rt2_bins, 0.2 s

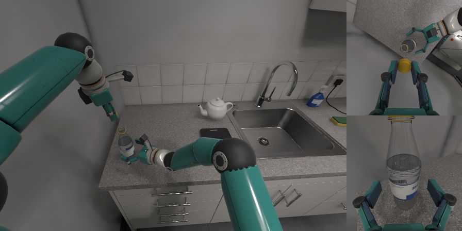R 604 169 1002, 49 84 -22, 86 -50 0, 94. L 569 181 1243, 31 -1 -95, -84 -47 -27, 30. Camera 147 -5 1561, 78 -5 -63, -6 -100 0

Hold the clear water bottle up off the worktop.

0 134 139 124 128 129 127 21 128 128 128 128 128 128 255
